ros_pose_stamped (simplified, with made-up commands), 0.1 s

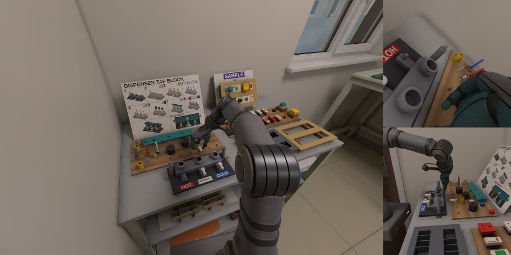R 448 25 84, -1 0 -100, 4 100 0, 16, tips 13 20 105, 13 59 105, 6 37 62. Camera 24 142 538, 77 -15 -62, -20 -98 0
pose: {position: {x: 0.4480, y: 0.0247, z: 0.0842}, orientation: {x: -0.021, y: -1.000, z: 0.000, w: 0.004}}
gripper: {position: 0.0157}
thumb: {thumb_x: 0.0130, thumb_y: 0.0197, thumb_z: 0.1049}
index: {index_x: 0.0131, index_y: 0.0594, index_z: 0.1051}
middle: {middle_x: 0.0056, middle_y: 0.0366, middle_z: 0.0618}

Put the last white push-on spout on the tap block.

pose: {position: {x: 0.4932, y: 0.0098, z: 0.0594}, orientation: {x: -0.022, y: -1.000, z: 0.000, w: 0.001}}
gripper: {position: 0.0152}
thumb: {thumb_x: 0.0128, thumb_y: 0.0198, thumb_z: 0.1049}
index: {index_x: 0.0131, index_y: 0.0595, index_z: 0.1051}
middle: {middle_x: 0.0055, middle_y: 0.0359, middle_z: 0.0611}
